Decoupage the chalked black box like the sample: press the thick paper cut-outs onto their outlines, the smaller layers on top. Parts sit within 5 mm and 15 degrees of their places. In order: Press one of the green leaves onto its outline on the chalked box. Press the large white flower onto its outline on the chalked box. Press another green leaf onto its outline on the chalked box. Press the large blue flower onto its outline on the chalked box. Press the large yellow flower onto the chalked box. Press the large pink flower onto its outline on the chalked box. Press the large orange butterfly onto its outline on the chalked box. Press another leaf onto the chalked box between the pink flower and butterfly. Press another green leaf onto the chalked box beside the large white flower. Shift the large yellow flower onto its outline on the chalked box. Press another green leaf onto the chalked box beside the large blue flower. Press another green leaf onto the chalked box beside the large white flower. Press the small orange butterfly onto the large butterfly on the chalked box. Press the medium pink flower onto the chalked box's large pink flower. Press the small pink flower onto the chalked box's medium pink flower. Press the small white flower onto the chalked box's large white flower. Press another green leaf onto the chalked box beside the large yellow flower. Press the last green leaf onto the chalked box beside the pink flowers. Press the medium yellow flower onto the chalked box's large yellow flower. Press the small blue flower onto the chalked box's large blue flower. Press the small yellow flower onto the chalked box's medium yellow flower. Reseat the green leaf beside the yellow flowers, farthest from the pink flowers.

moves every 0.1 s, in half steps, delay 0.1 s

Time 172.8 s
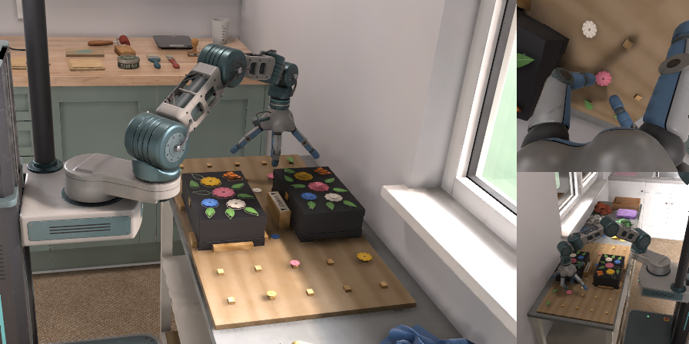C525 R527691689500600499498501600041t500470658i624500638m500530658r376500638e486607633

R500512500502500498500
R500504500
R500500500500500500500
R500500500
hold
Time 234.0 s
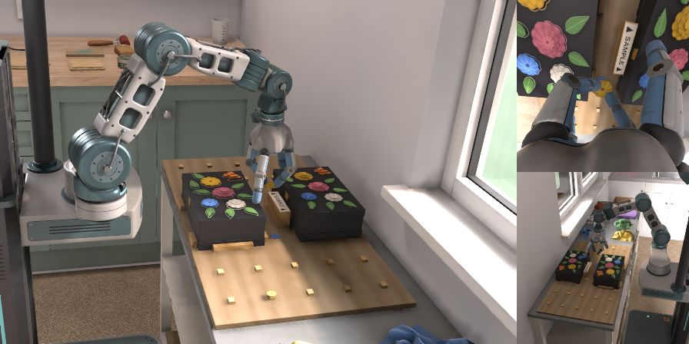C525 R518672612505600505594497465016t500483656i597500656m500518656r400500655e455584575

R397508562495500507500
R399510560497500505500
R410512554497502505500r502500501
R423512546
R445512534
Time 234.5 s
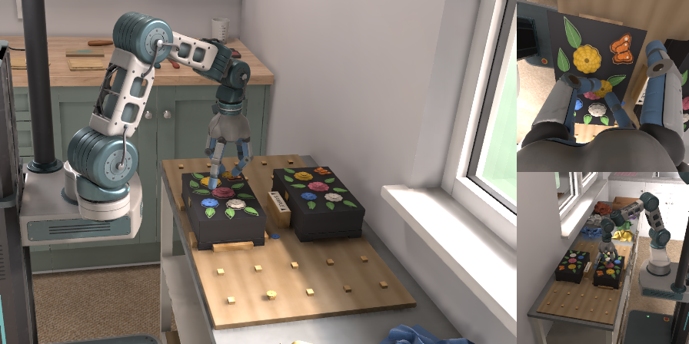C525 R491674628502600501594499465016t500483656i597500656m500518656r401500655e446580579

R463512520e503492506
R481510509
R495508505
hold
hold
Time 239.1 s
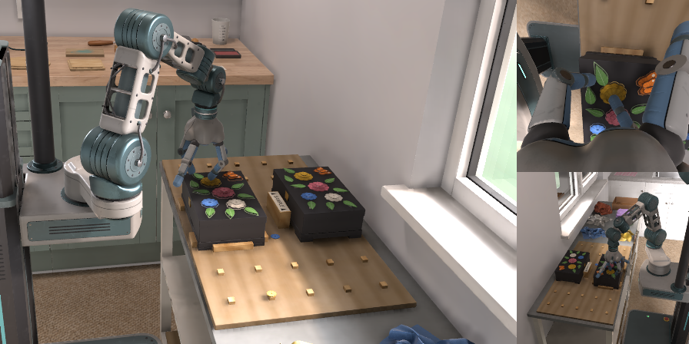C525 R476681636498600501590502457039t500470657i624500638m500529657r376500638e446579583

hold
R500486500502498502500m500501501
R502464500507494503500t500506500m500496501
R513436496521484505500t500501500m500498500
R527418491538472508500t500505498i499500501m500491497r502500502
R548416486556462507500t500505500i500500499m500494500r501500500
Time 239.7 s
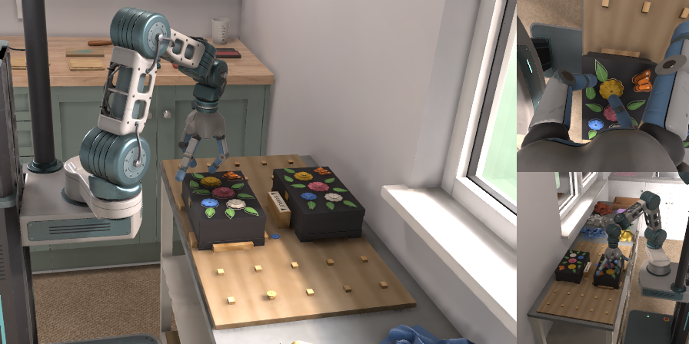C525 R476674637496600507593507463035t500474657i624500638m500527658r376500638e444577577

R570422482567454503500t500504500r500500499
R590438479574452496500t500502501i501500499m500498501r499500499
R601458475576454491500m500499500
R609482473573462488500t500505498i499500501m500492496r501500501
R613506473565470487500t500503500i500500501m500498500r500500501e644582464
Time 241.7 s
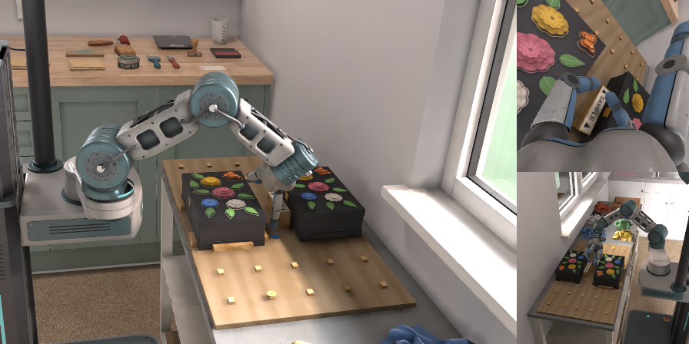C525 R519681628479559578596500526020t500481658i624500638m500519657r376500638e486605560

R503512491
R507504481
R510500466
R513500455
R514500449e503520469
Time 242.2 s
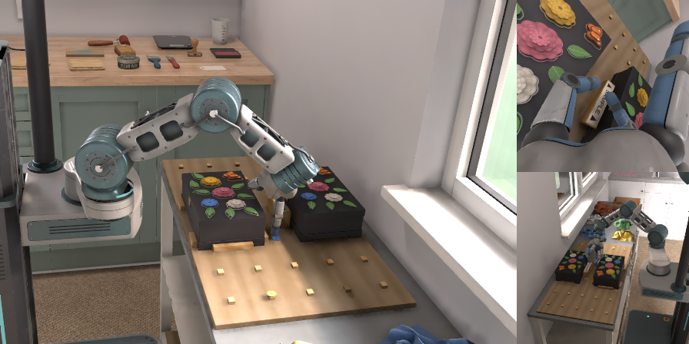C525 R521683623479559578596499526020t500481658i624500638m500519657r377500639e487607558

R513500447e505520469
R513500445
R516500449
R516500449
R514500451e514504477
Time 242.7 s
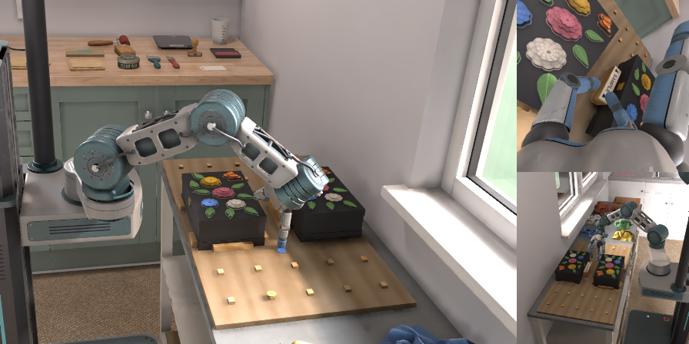C525 R524683609479559578596499526020t500481658i624500638m500519657r376500638e488611550

R510500464e516496485
R506500477
R502500488
R501500496
hold
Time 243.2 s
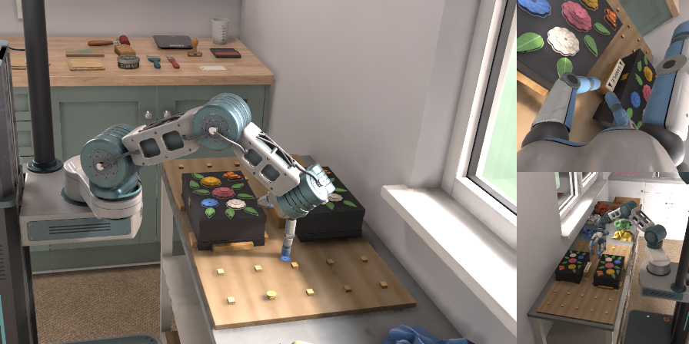C525 R526683601479559578596499526020t500481658i624500638m500519657r376500638e491611545

hold
R500500500
R500498500498500500500
R500484498496500501500
R503470493490500500500t500497500m500504500e490464512
R509470468473504496500e474442515
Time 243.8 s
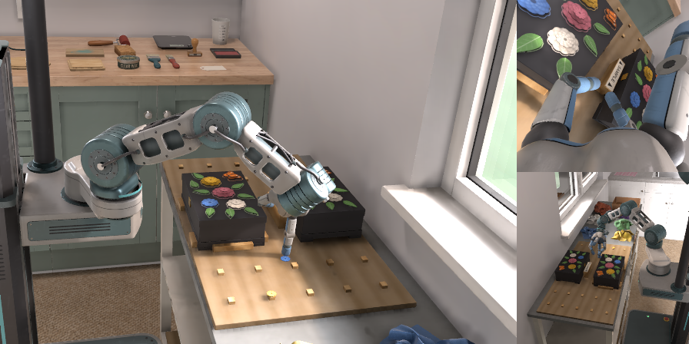C525 R527682601479560577596500526020t500481658i624500638m500519657r376500638e491610546

R517480444454508494500m500503500e456438518
R517492434442510492500e443442524
R518504438438510490500
R515518447438512490500
R514534453437514488500
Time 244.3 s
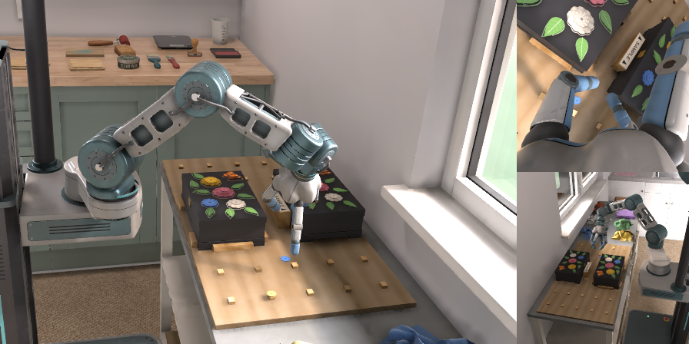C525 R531679587487587548598504519026t500478658i624500638m500523657r376500638e479596551

R512550462439514486500
R507560470443512487500
R505554479460508491500
R502542489479504493500
R501528496
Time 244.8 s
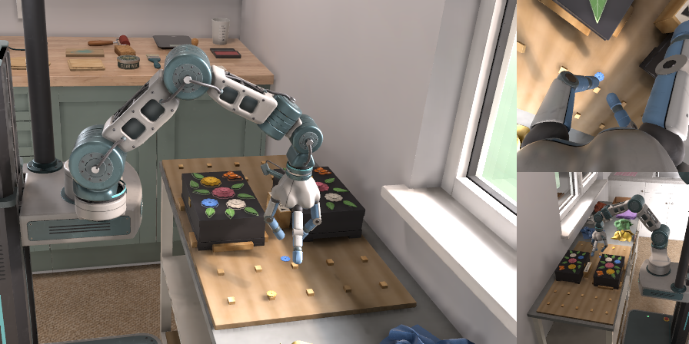C525 R534692577499600504600501507026t500478658i624500638m500523657r376500638e471593564

R500516500
hold
hold
hold
R494514501498510500500
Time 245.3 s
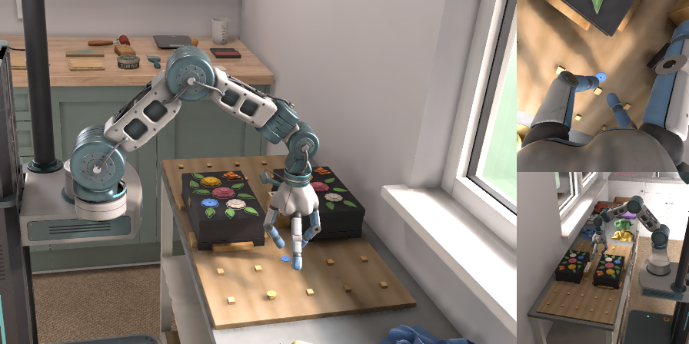C525 R534696576500600500600500506026t500478658i624500638m500523657r376500638e472594566

R488528500498520500500
R490532502500518500500
R494528501500510500500
R498526500500504500500
R498522500e504518499
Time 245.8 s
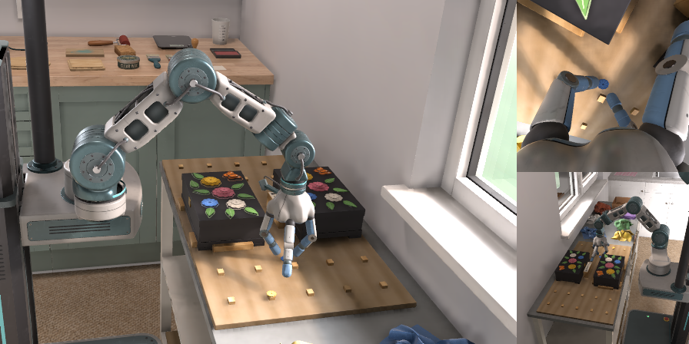C525 R532702576500600500600500495026t500478658i624500638m500523657r376500638e473595566

R500514500e502510500
Re502506500
hold
R500502500500500500500t500504500m500496500
hold
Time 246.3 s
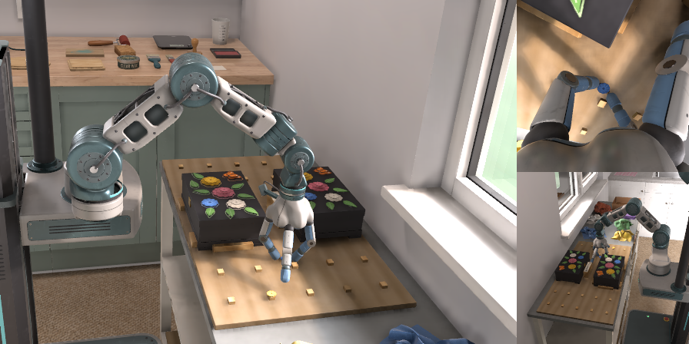C525 R532704576500600500600500494025t500478657i624500638m500522657r376500638e474597566

Rt500505500m500496500
Rt500505500m500496500
Rm500496500
Rt500505500m500496500
Rt500501499m500498499
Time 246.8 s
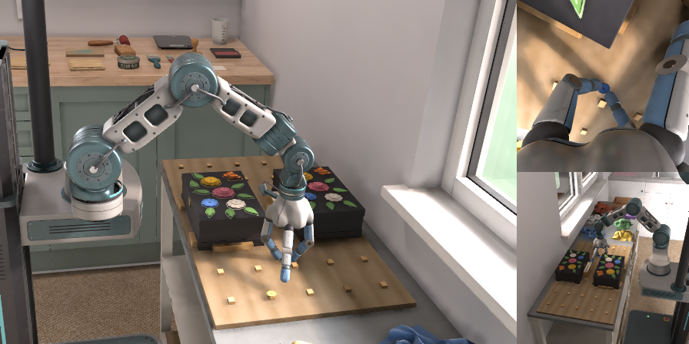C525 R532704576500600500600500494014t500484657i624500638m500518657r376500638e474597566

Rt500504498i498500502m500494497r503500503
Rt500503497i495500504m500494496r506500505
Rt500505498i493500506m500493497r507500506
Ri493500506m500494497r507500505
Rt500504499i493500505m500495498r507500505
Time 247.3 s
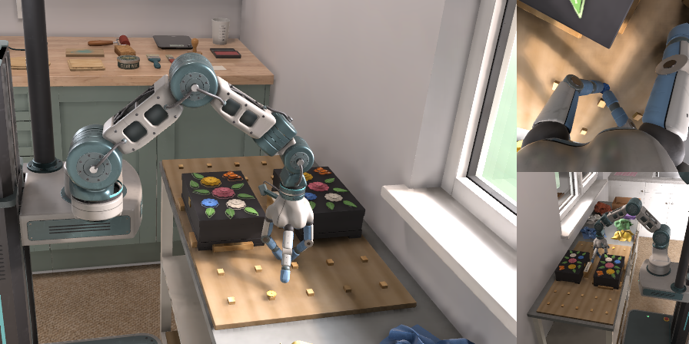C525 R532704576500600500600500494004t500489655i619500642m500512655r382500643e474597566

Ri493500505m500494498r507500505
R500500500i493500505r507500505
R500484500i493500505m500494497r507500505
R498462502i493500505r507500504
R491434506500494500500i493500504r507500504
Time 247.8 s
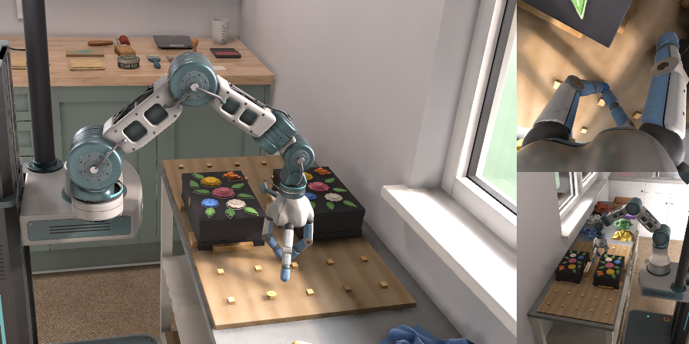C525 R532702576500600500600500494004t500489656i609500650m500512655r392500650e473597566

R478418512500490500500i496500502r508500504
R461416523500488500500r507500504
R446422531500486502500i496500502r506500503
R433436538500484502500
R424448541500482502500i495500502
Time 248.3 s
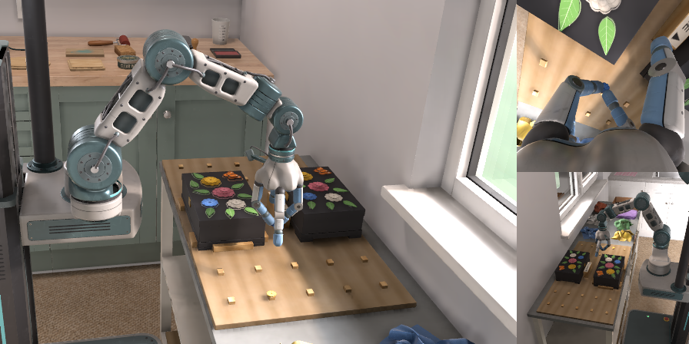C525 R522682582500600500600500504004t500489656i603500654m500512655r401500655e461586566

R416462545500482502500
R415476547500482502500
R413490549500484502500i498500501
R411500550500484502500
R417506547500486502500e449494500
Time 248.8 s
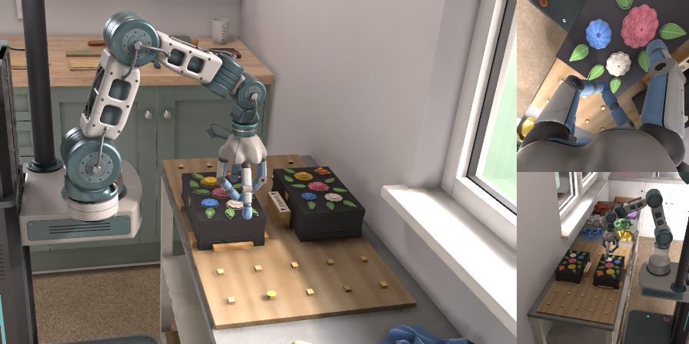C525 R500674594501600500598500520004t500489656i598500655m500512655r402500656e442578566

R426508541500490502500
R442510530
R461510521500498502500
R480508512
R491506506
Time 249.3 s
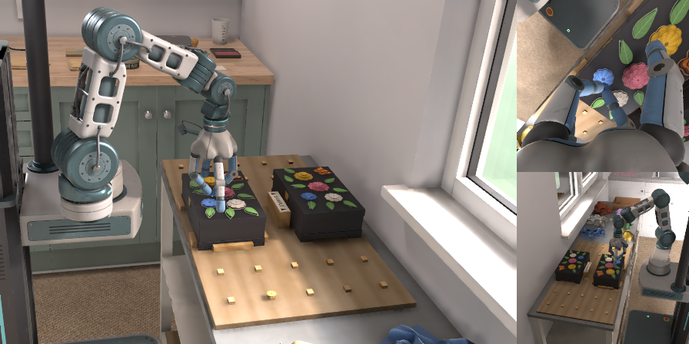C525 R484677602500600499596500526004t500489656i597500656m500512655r402500656e433577566

hold
hold
hold
R502512500
R502522500502500500500
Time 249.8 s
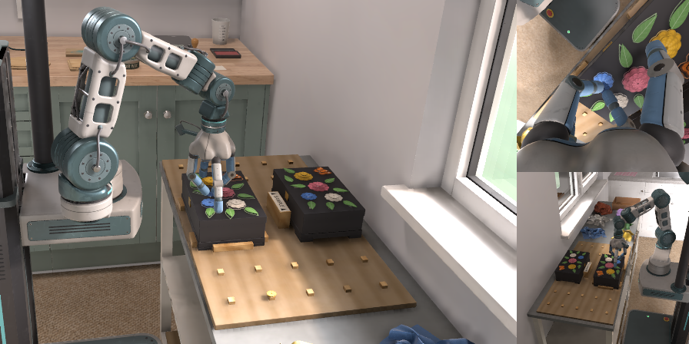C525 R484678603500600500596500526004t500489656i597500656m500512655r402500656e433577567

R502524500
R500520498
R500512500
hold
hold
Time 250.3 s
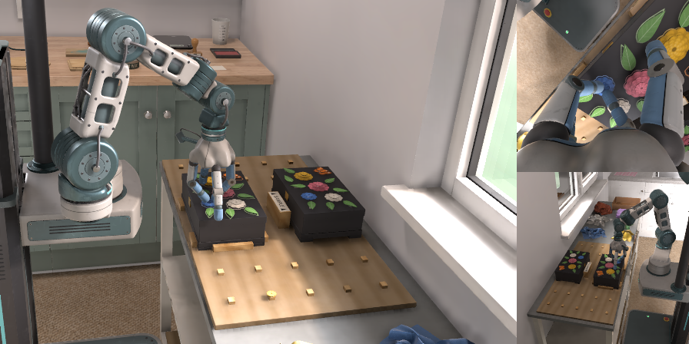C525 R484682603500600500596500526004t500489656i597500656m500512655r402500656e435577568

hold
hold
R500504500
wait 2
Rt500501499m500497498
Rt500499500i503500498m500499500r497500499
Ri507500497m500501500r494500497
Rt500499501i510500495m500502501r491500495
Rt500498501i511500494r490500494
Ri509500495r491500495
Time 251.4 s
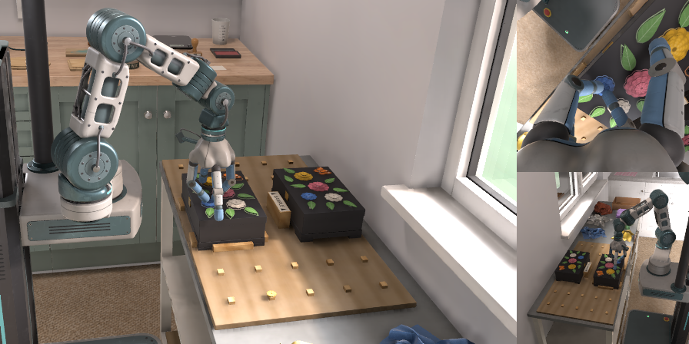C525 R484682603500600500596500526004t500489655i603500653m500512655r398500653e435577568

Rt500496502i509500494m500504502r491500494
Rt500494502i511500492m500506502r489500492
Rt500492502i512500490m500507502r487500490
Rt500492502m500507503
Rt500492503i506500495m500506503
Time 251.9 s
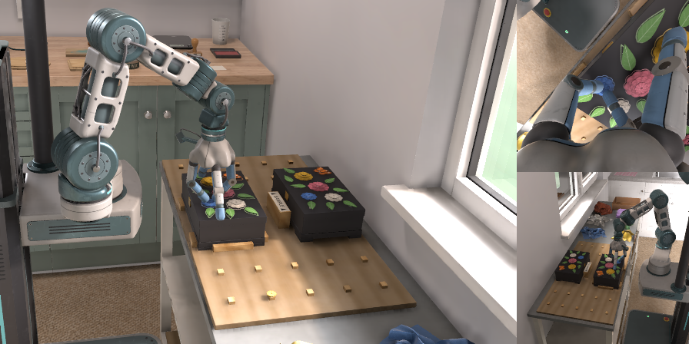C525 R484682603500600501596500526008t500487655i618500643m500514655r382500643e435577568

Rt500491502m500507502
Rt500491501m500508501r499500499
Rt500491501m500508501
Rt500498500m500507501
R502498502t500503500m500504501
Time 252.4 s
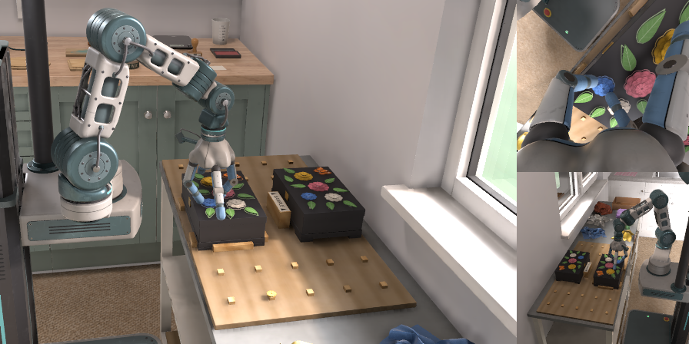C525 R484683603500600500596500527028t500474658i624500638m500522657r376500638e435577568

R500490500m500499500
R496484499
R485484496498500502500
R477490494499500504500
R477498496499500504500m500499500
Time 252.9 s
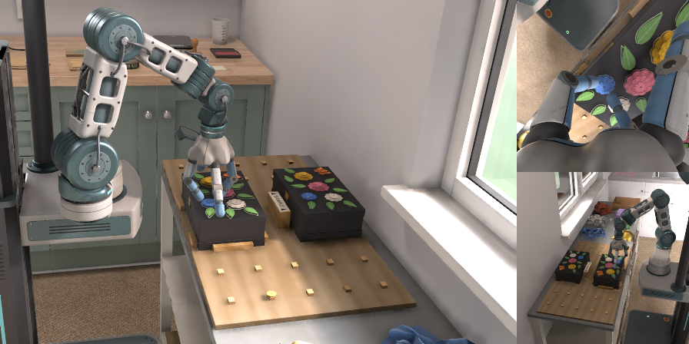C525 R482680602499600500596501526028t500477658i624500638m500524657r376500638e433577567

R481506495499500504500
R489512498
R496512499
R500508500
hold
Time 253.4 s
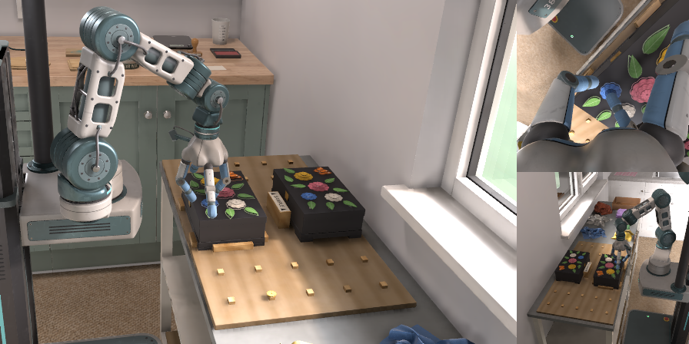C525 R479681601497600499596503526026t500477658i624500638m500522657r376500638e432577566

hold
hold
R501488496
R506474487500502502500t500501500
R526474461500508500500t500505498i499500501m500495498r501500501
R546482433500512498500t500501500i500500499m500499500r500500499
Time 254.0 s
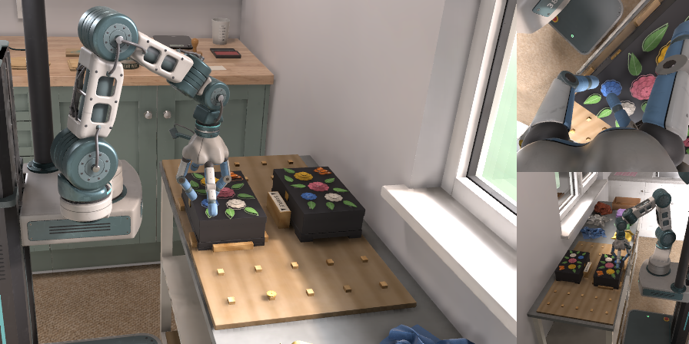C525 R479679600497600500597503526026t500477658i624500638m500523657r376500638e431576565

R559490417500516500500i500500499
R562494412498520500500i501500499r499500499
R562496410498524498500
R562498408499526496500
R562502408499528496500
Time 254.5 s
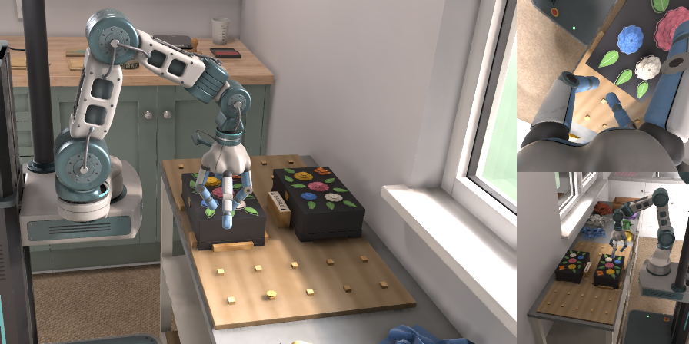C525 R494676579497600500599503510024t500479658i625500637m500521657r376500637e434577561

R564508410498528498500e539518481
R562514412498526498500e547526480
R560520413500526498500
R560528413499524496500
R559536417497522496500
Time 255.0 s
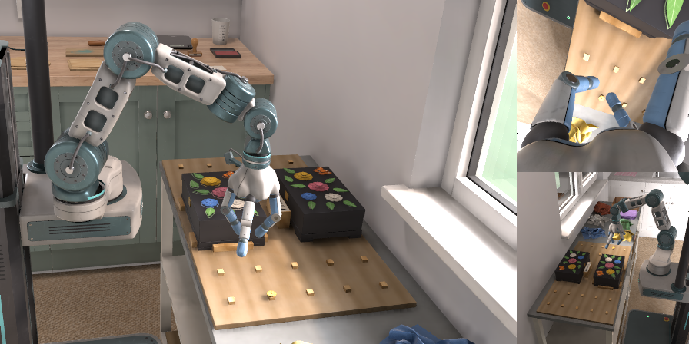C525 R510678555498600501599502485024t500478658i625500637m500521657r375500638e446582556

R551544429497518496500
R541548442500514498500
R529544465500508498500
R515536483
R505522495
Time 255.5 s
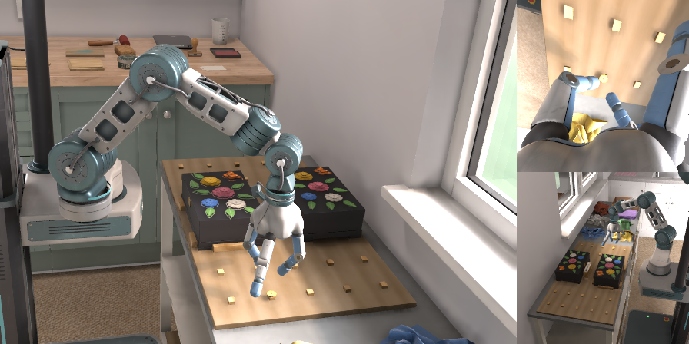C525 R522690537499600501595501470024t500478658i625500637m500521657r375500638e460590549

R502512498
hold
R500502502
hold
hold
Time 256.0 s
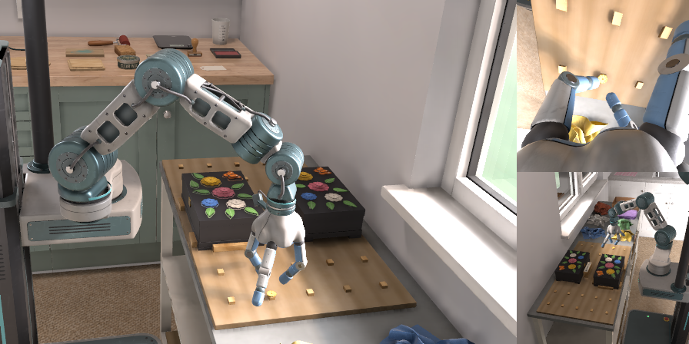C525 R523693537500600500596500470024t500478658i625500637m500521657r376500638e462591548

R498524500
R498546500498502500500
R498546500e512524498
R500530500500500500500e508518497
R498514500
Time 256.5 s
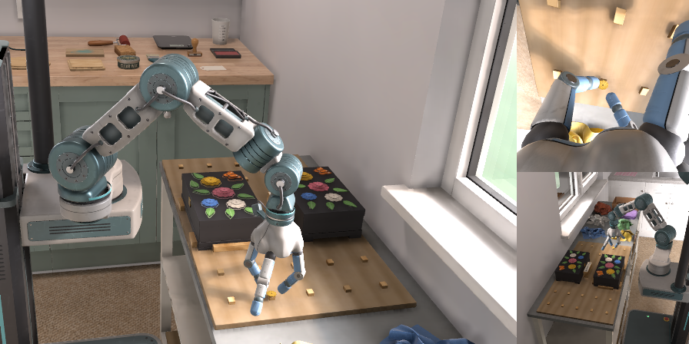C525 R523700537500600499595500470024t500478658i625500637m500521657r376500638e464594548

hold
hold
Rt500506500m500496500
hold
Rt500506500m500495500
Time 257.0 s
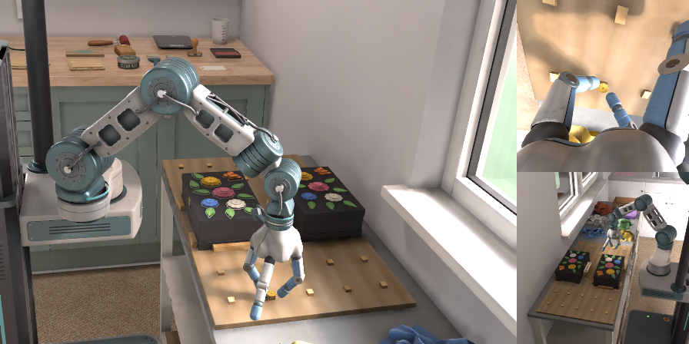C525 R523702537500600500595500470023t500479658i625500637m500521657r376500638e465595548

Rt500506499m500495500
Rt500506500m500495500
Rt500505500m500495500
Rt500505500m500495500
Rt500506500m500495500
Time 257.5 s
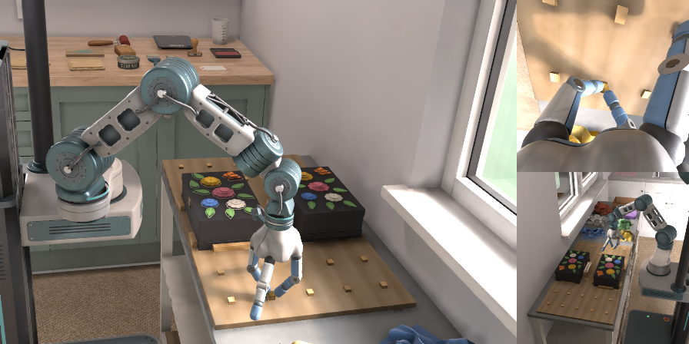C525 R523702537500600500595500470006t500489658i625500637m500514657r376500638e465595548

Rm500495500
Rt500501499i499500501m500498499
Rt500504497i497500503m500494496r503500502
Rt500507495i493500506m500489493r507500506
hold
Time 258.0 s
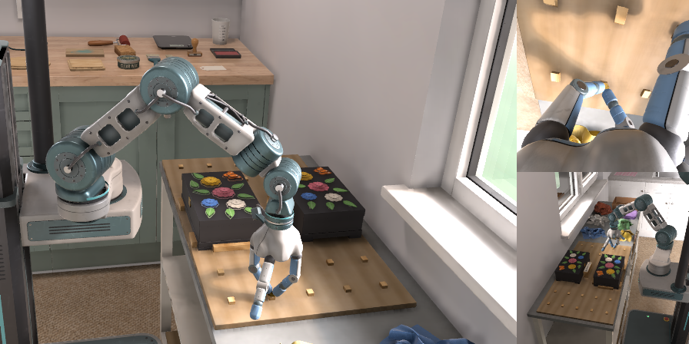C525 R523702537500600500595500470001t500492658i624500638m500511658r376500638e464595548

Ri493500506r507500505
Ri493500505r507500505
Ri493500505r507500505
Ri493500505r507500505
R500498500i493500505r507500505
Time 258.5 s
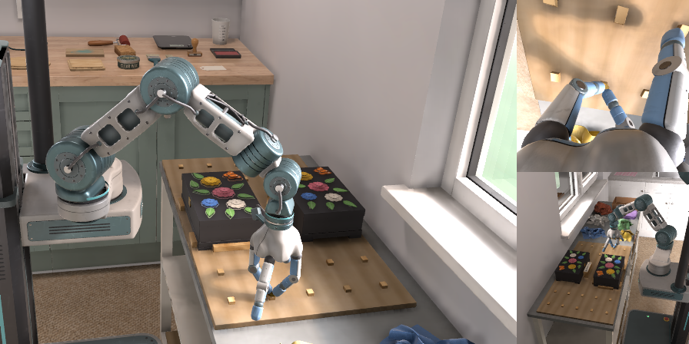C525 R523702537500600500595500470001t500492658i613500647m500511658r386500646e465595548

R500482500i493500505r507500504
R499460504i494500504r507500504
R493440519i497500502r508500504
R484426539
R473428565500502500500r505500503
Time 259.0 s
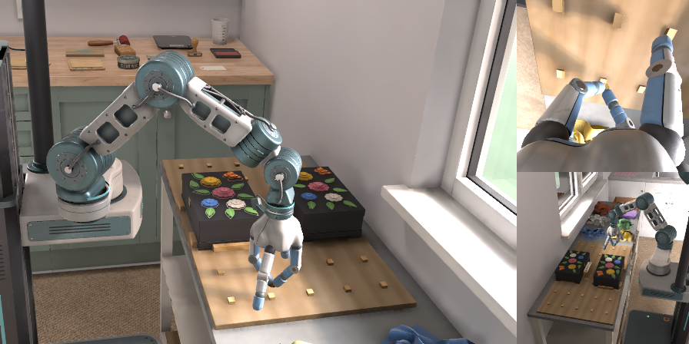C525 R522694538500600500595500470001t500492658i605500653m500511658r396500652e461592549

R464436585i501500499r504500502
R460448598
R458458602500502502500
R457468607i498500501
R455474607500502502500i496500502
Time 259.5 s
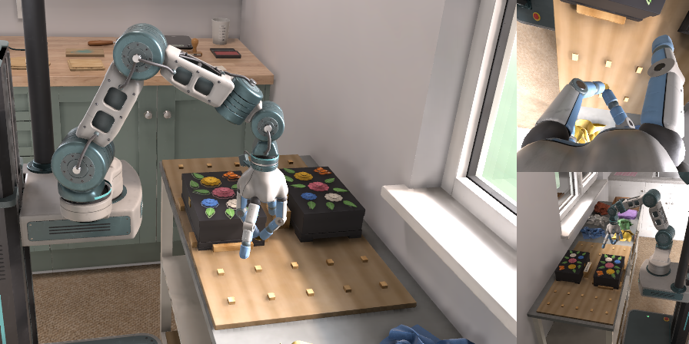C525 R513678560501600499595499468001t500492658i605500652m500511658r402500655e448581558

R456480609e468492526
R456486609502502502500
R454492609i497500502
R456498609502502500500
R456502609
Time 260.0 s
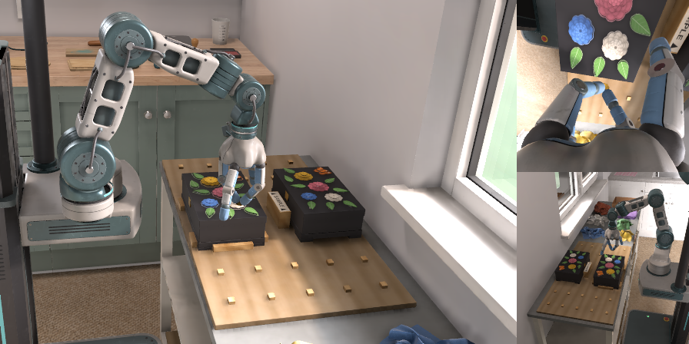C525 R501673589500600499594500466001t500492658i602500654m500511658r402500655e440578565

R456502609500502502500i500500499
R456504609500502502500
R455506607e511508539
R459506596i497500501
R465506581
